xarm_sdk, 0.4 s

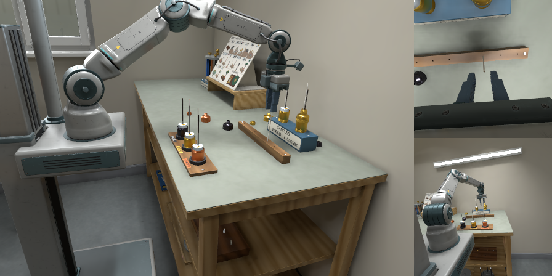R 684 -87 162, 0 1 -100, 6 -100 -1, 26. Base. Camera 215 -931 432, 25 89 -39, 97 -26 2
arm.set_servo_cartesian([684.1, -87.4, 162.2, -179.7, -0.1, 3.6])
arm.set_gripper_position(198)
base.move(0.0, 0.0, 0.0)

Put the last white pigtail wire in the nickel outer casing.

arm.set_servo_cartesian([684.5, -89.0, 138.1, -179.7, -0.1, 3.6])
